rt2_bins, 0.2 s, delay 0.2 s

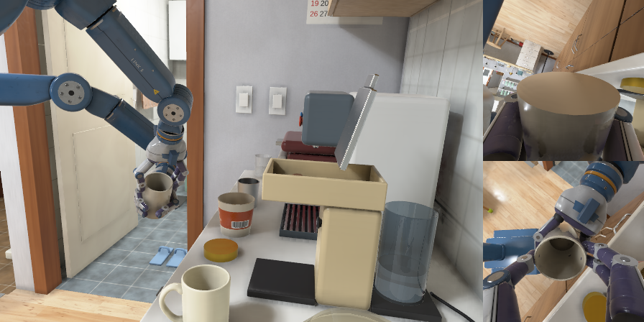R 564 -41 144, 1 47 -88, 100 -1 1, 63, tips 0 -46 145, 12 35 147, -12 35 146. L 537 -47 79, -56 -72 -42, 83 -50 -25, 17, tips 0 21 142, 12 -13 144, -12 -13 144. Camera 246 -855 418, 56 80 -24, 82 -57 3

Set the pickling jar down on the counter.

0 128 128 128 128 128 128 157 128 128 128 128 128 128 128 128 128 128 128 128 128 128 128 209 128 135 129 128 123 128 128 123 128
